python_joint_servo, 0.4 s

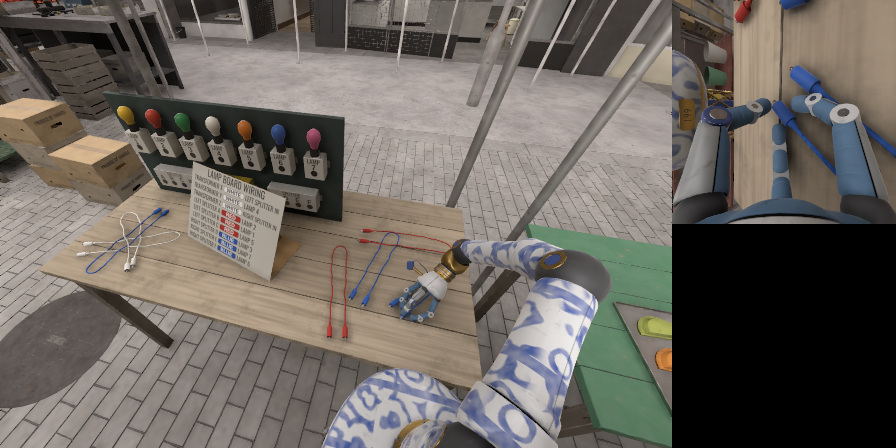R joints 32 70 34 85 -5 75 39, 424 45 15, -59 51 -63, 48 -41 -77, 30, tips 0 -25 146, 22 5 145, -21 5 145. Torso joints 569. Base. Head 14 46. Camera 18 170 775, 68 17 -72, 25 -97 0
arm.servo_j([0.556, 1.214, 0.600, 1.488, -0.089, 1.310, 0.683])
arm.gripper.move(0.030)
arm.move_thumb(0.000, -0.025, 0.146)
arm.move_index(0.022, 0.005, 0.145)
arm.move_middle(-0.021, 0.005, 0.145)
torso.move(0.569)
base.move(0.000, 0.000, 0.000)
head.move(0.251, 0.799)

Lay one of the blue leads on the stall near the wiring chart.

arm.servo_j([0.553, 1.222, 0.596, 1.492, -0.091, 1.299, 0.684])
arm.gripper.move(0.018)
arm.move_thumb(0.000, -0.016, 0.147)
arm.move_index(0.014, 0.008, 0.147)
arm.move_middle(-0.014, 0.008, 0.147)
torso.move(0.568)
base.move(0.000, 0.000, 0.001)
